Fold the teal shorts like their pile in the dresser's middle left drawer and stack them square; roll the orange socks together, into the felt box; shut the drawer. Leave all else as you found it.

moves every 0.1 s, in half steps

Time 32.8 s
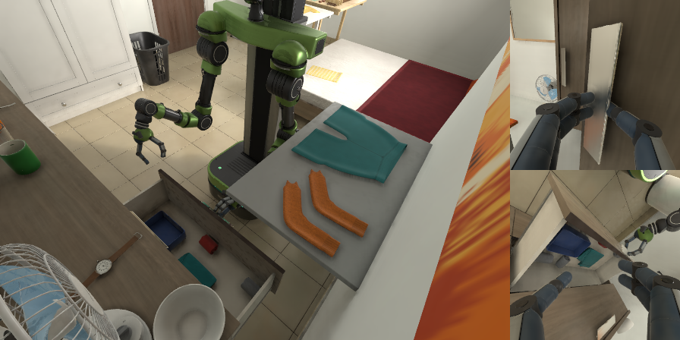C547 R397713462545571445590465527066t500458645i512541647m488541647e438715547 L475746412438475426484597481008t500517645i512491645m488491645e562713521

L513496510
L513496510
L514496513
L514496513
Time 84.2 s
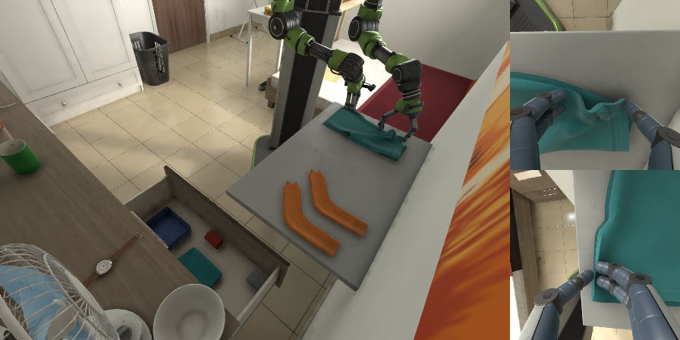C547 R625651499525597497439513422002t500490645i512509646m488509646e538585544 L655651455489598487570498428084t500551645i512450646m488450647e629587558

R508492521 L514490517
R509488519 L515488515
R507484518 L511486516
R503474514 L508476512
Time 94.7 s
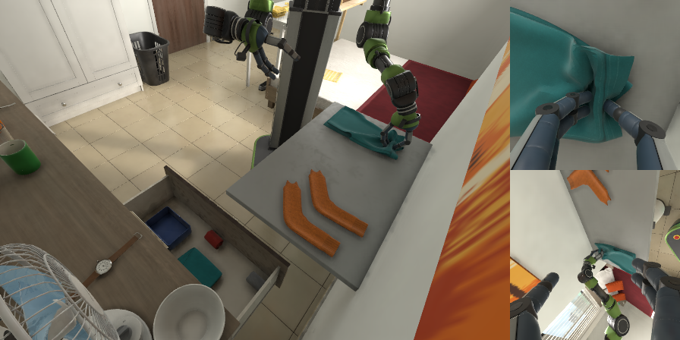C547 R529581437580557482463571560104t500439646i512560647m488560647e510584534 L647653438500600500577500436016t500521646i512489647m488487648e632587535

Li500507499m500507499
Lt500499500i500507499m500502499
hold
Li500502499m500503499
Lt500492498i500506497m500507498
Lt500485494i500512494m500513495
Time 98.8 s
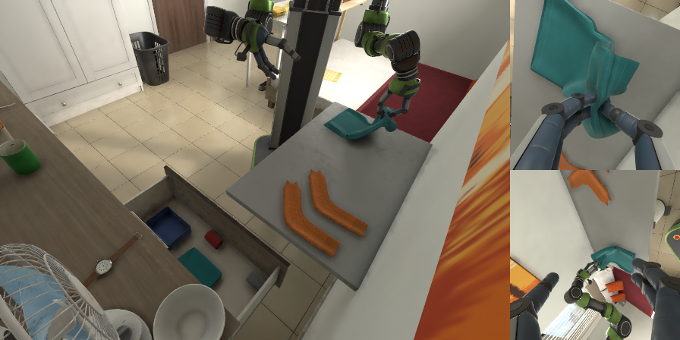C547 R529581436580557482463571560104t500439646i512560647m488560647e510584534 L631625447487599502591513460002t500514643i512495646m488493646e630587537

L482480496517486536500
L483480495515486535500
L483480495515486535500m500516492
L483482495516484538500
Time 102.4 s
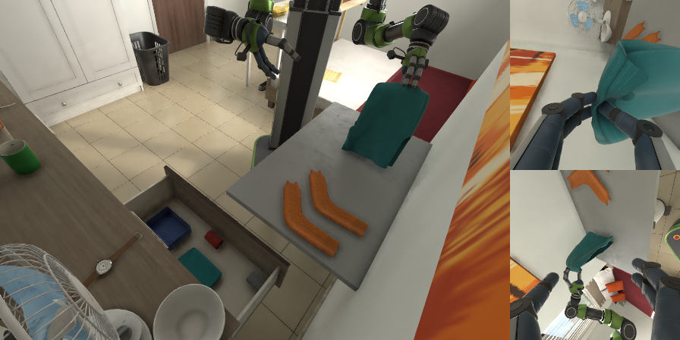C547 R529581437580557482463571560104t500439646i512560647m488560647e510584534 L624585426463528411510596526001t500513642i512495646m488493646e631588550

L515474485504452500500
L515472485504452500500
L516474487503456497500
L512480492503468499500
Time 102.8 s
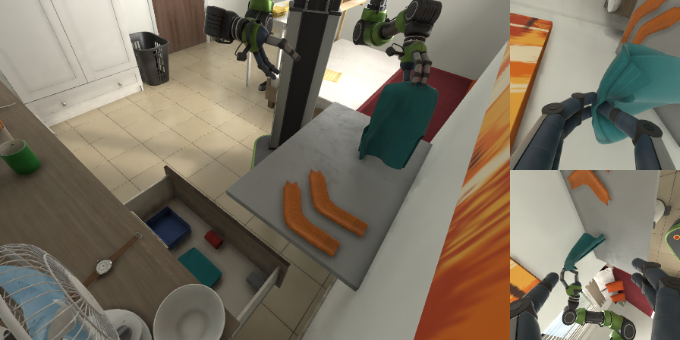C547 R529581437580557482463571560104t500439646i512560647m488560647e510584534 L627582424485530406504595530001t500513642i512495646m488493646e631588547

hold
hold
L502496501500498500500
hold
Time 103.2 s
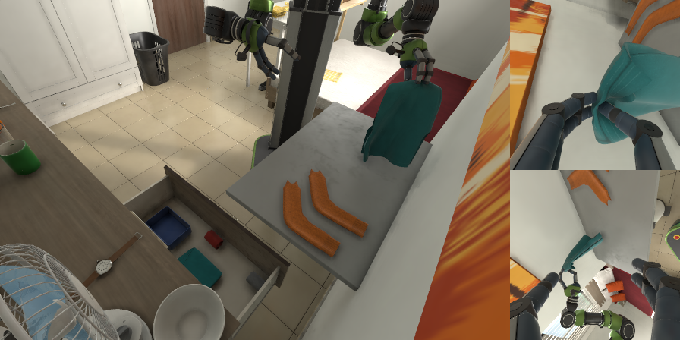C547 R529581436580557482463571560104t500439646i512560647m488560647e510584534 L628580423495531405501595531001t500513642i512495646m488493646e631588546

hold
hold
hold
hold
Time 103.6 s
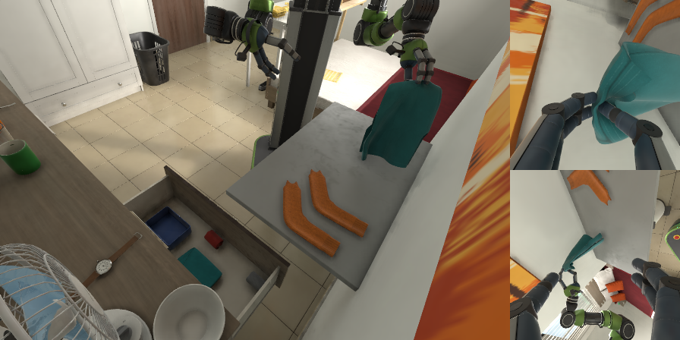C547 R529581437580557482463571560104t500439646i512560647m488560647e510584534 L628580422495531405501595531001t500513642i512495646m488493646e631588546

hold
hold
hold
hold
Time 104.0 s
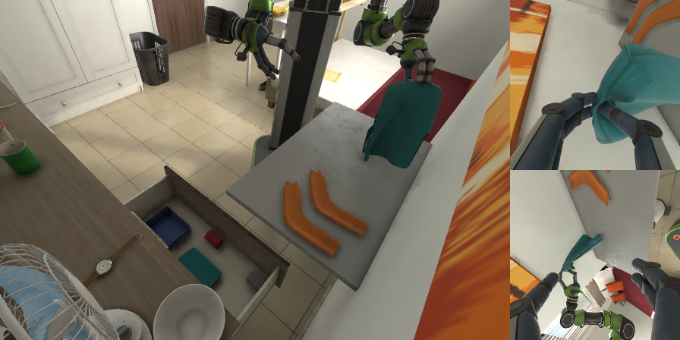C547 R529581437580557482463571560104t500439646i512560647m488560647e510584534 L628580422495531405501595531001t500513642i512495646m488493646e631588546

hold
hold
hold
hold
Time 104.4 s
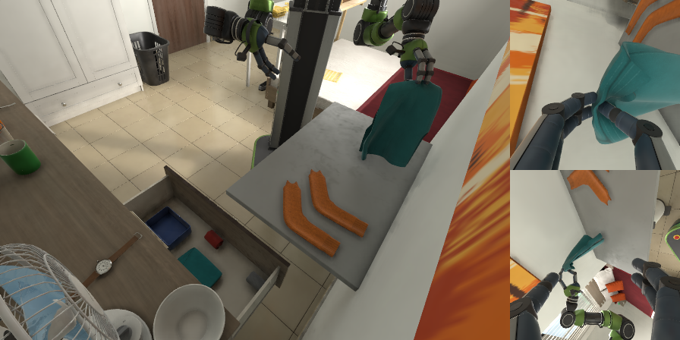C547 R529581437580557482463571560104t500439646i512560647m488560647e510584534 L628580422495531405501595531001t500513642i512495646m488493646e631588546

hold
hold
hold
hold
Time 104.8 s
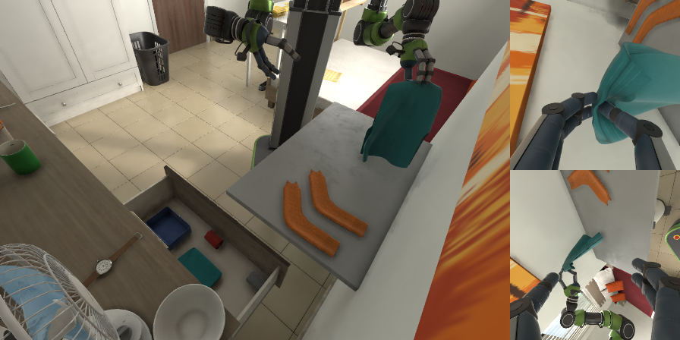C547 R529581437580557482463571560104t500439646i512560647m488560647e510584534 L628580422495531405501595531001t500513642i512495646m488493646e631588546

hold
hold
hold
hold
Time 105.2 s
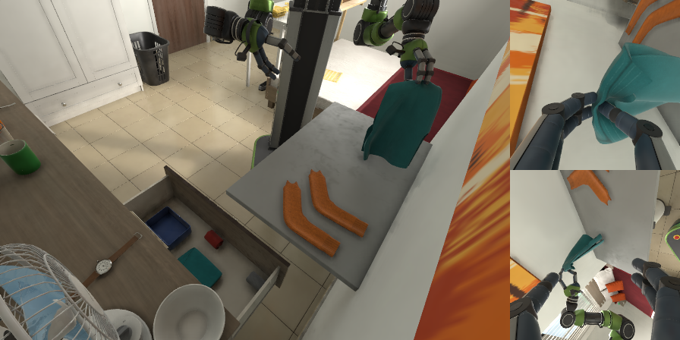C547 R529581437580557482463571560104t500439646i512560647m488560647e510584534 L628580422495531405501595531001t500513642i512495646m488493646e631588546

hold
hold
hold
hold
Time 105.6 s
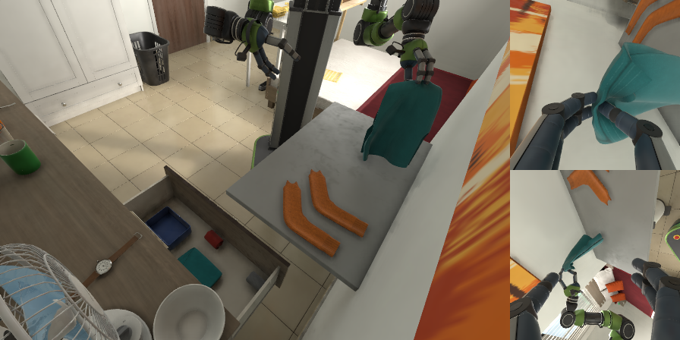C547 R529581437580557482463571560104t500439646i512560647m488560647e510584534 L628580422495531405501595531001t500513642i512495646m488493646e631588546

hold
hold
hold
hold
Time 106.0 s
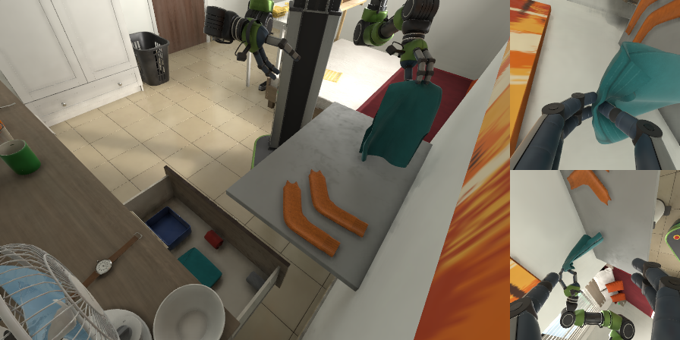C547 R529581437580557482463571560104t500439646i512560647m488560647e510584534 L628580422495531405501595531001t500513642i512495646m488493646e631588546

hold
hold
hold
hold
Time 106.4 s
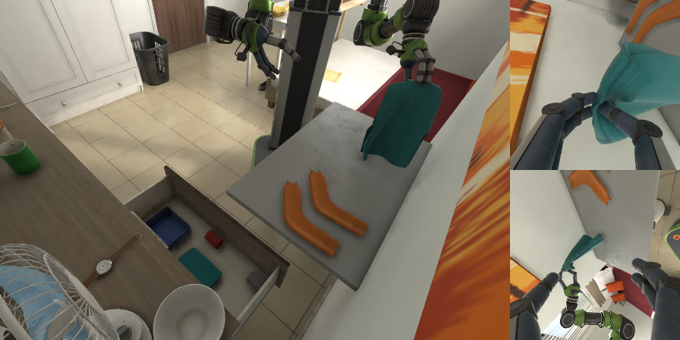C547 R529581437580557482463571560104t500439646i512560647m488560647e510584534 L628580422495531405501595531001t500513642i512495646m488493646e631588546

hold
hold
hold
hold
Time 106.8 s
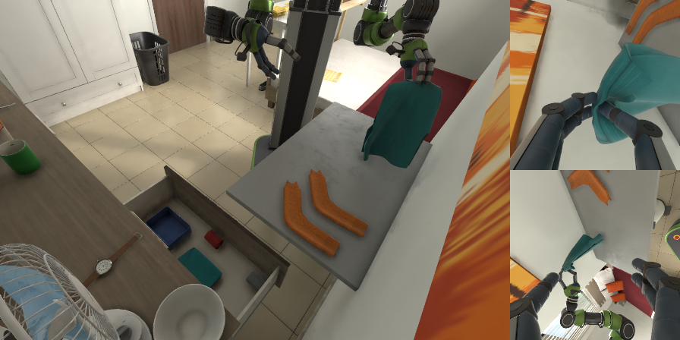C547 R529581437580557482463571560104t500439646i512560647m488560647e510584534 L628580422495531405501595531001t500513642i512495646m488493646e631588546

hold
hold
hold
hold
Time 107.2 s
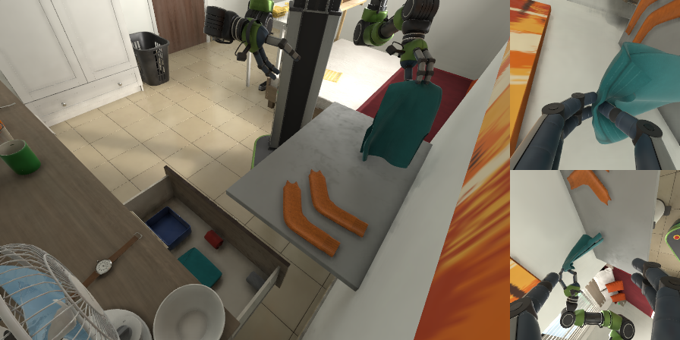C547 R529581437580557482463571560104t500439646i512560647m488560647e510584534 L628580422495531405501595531001t500513642i512495646m488493646e631588546

hold
hold
hold
hold
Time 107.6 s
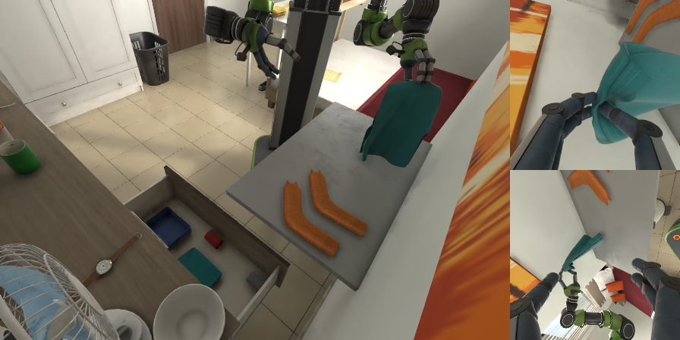C547 R529581437580557482463571560104t500439646i512560647m488560647e510584534 L628580422495531405501595531001t500513642i512495646m488493646e631588546

hold
hold
hold
hold
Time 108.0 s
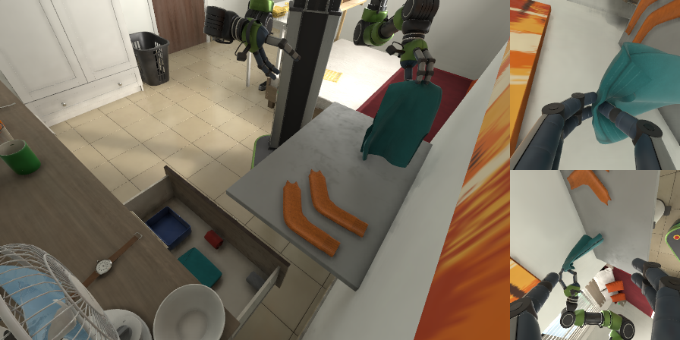C547 R529581437580557482463571560104t500439646i512560647m488560647e510584534 L628580422495531405501595531001t500513642i512495646m488493646e631588546

hold
hold
R501492503e500494500 L500492504e500494500
R501478503e500480500 L500478504e500480500
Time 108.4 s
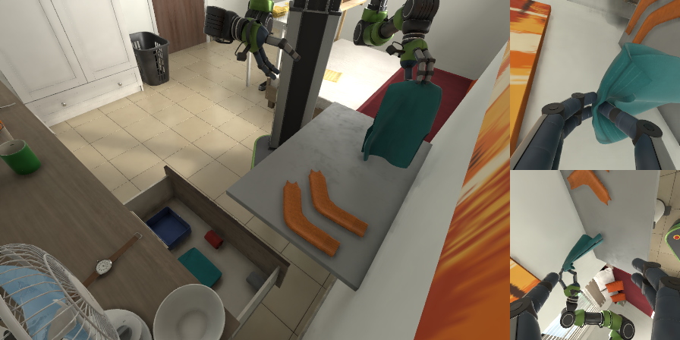C547 R529581437580557482463571560104t500439646i512560647m488560647e510584534 L628580422495531405501595531001t500513642i512495646m488493646e631588546

R501460503e501462498 L501460503e499462497
R501442503e499450497 L501442503e501450494
R501434503e499444497 L501434503e500444491
R501434503e499442497 L501434503e499444493
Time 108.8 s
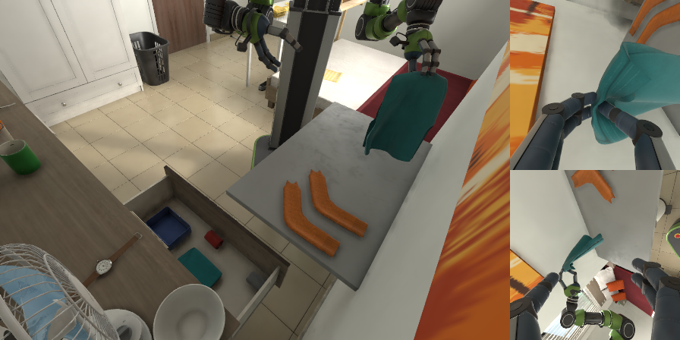C547 R529573437580557482463571560104t500439646i512560647m488560647e510577534 L628572423495531405501595531001t500513642i512495646m488493646e631581545

R501438503e499442497 L499438502e500444496
R499444502e500444500 L499446502e500444500
R499458502e501448503 L499458502e500448504
hold
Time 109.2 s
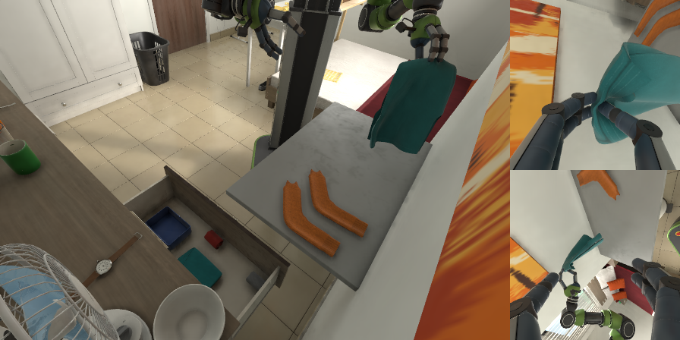C547 R529564436580557482463571560104t500439646i512560647m488560647e510568534 L628563422495531405501595531001t500513642i512495646m488493646e631572545

hold
hold
hold
R501498503
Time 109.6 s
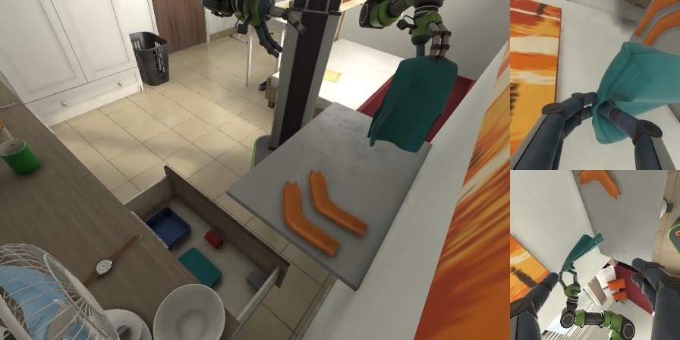C547 R529563437580557482463571560104t500439646i512560647m488560647e510566534 L628562422495531405501595531001t500513642i512495646m488493646e631570546

hold
hold
hold
hold
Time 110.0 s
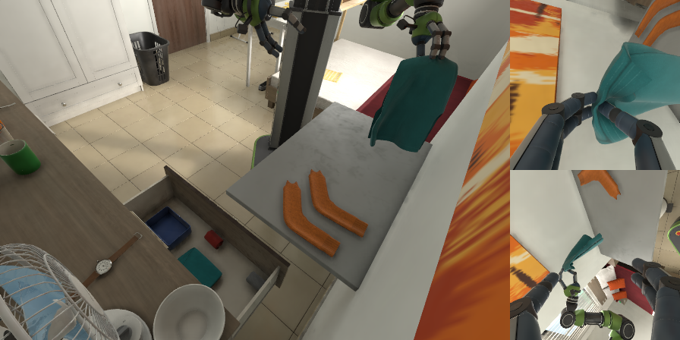C547 R529563437580557482463571560104t500439646i512560647m488560647e511566534 L628562422495531405501595531001t500513642i512495646m488493646e631570546

hold
hold
hold
hold
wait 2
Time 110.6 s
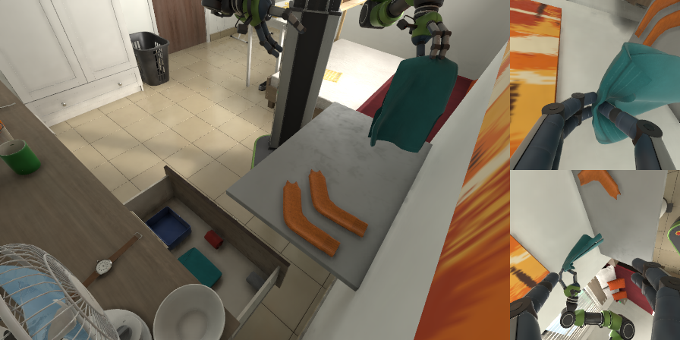C547 R529563437580557482463571560104t500439646i512560647m488560647e511566534 L628562422495531405501595531001t500513642i512495646m488493646e631570546

L514504523496506500500
L527510542493512501500
L537516560491518500500
L539516565490520502500
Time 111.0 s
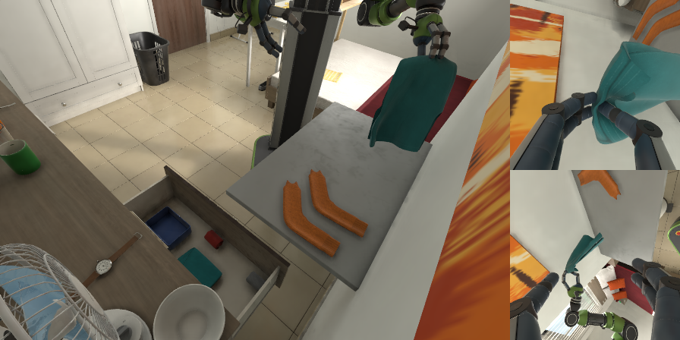C547 R529563436580557482463571560104t500439646i512560647m488560647e511566534 L632564428489528405503596528001t500513642i512495646m488493646e631570553

L541516566490520502500
L539516565490520502500
L540516563488520502500
L539518565488520502500
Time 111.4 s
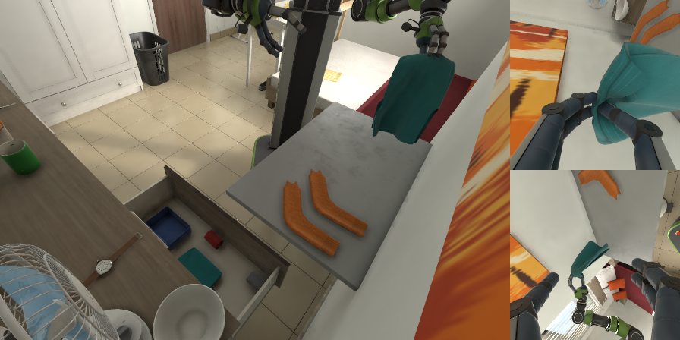C547 R529563437580557482463571560104t500439646i512560647m488560647e510566534 L637566437479523405504597523001t500513642i512495646m488493646e628569564

L539518565488520502500
L537516564490520502500
L529514565493520501500
L520514565495518502500
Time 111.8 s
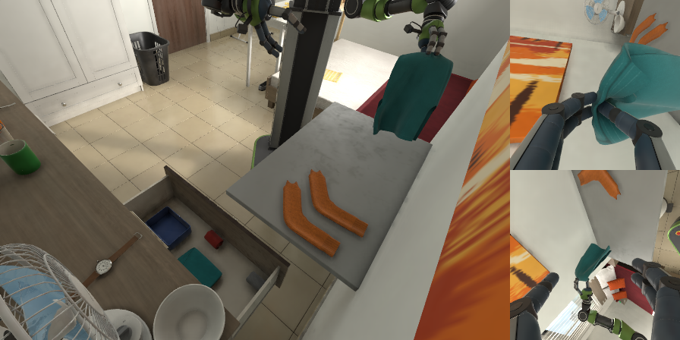C547 R529563437580557482463571560104t500439646i512560647m488560647e510566534 L643569448468518407506598517001t500513642i512495646m488493646e621567569

L511512566496518500500
L506512566497518501500
L506512566497518501500
L506514566497520501500
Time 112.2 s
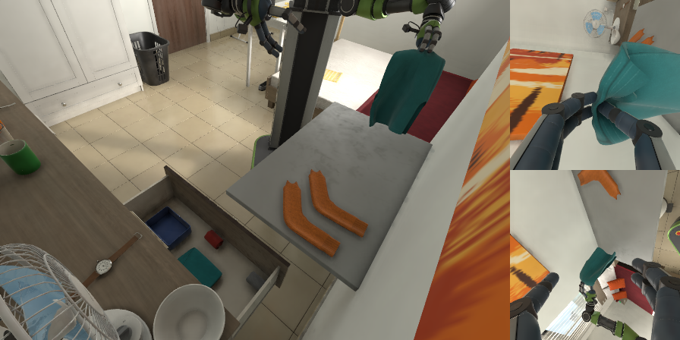C547 R529563437580557482463571560104t500439646i512560647m488560647e510566534 L644572459457516411507599514001t500512642i512495646m488493646e614566572

L506514566497520501500
L504514565497520501500
L504512565499518502500
L504512565499518502500
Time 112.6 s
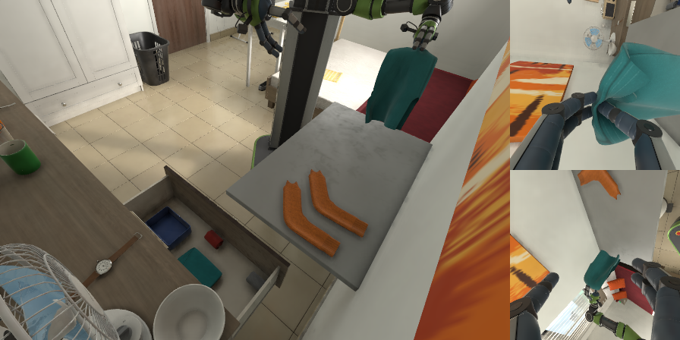C547 R529563437580557482463571560104t500439646i512560647m488560647e510566534 L644574470448515416508599513001t500512642i512495646m488493646e609565570

L506512566497518501500
L504514561497518501500
L500518539501514498500
L494522513504508495500
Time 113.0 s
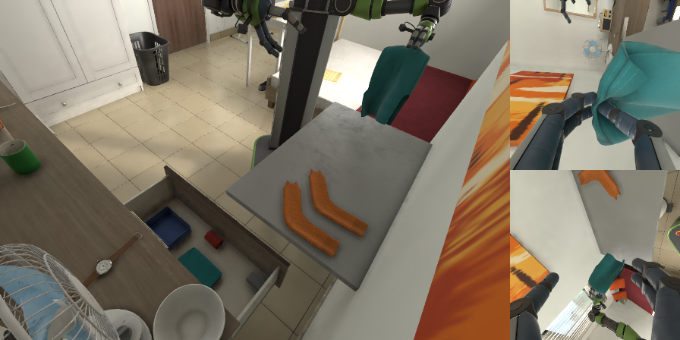C547 R529563437580557482463571560104t500439646i512560647m488560647e510566534 L645577478441515421509599511001t500512642i512495646m488493646e605564567

L492526494507504494500
L490528487509502495500
L489528484509500495500
L488530482509500493500
